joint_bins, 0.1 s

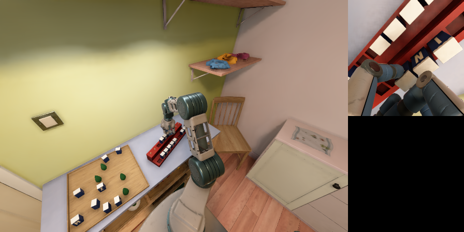R joints 70 -57 27 103 1 44 -31, 527 -261 907, 11 -3 -99, 95 30 10, 19, tips 0 -18 158, -23 0 98, 0 20 158, -21 0 125. Torso joints 591. Base. Camera 6 108 1576, 61 -50 -62, -64 -77 0

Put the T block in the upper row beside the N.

127 129 129 127 128 130 127 6 128 128 128 128 128 128 128 128 128 128 128 128 128 128 128 128
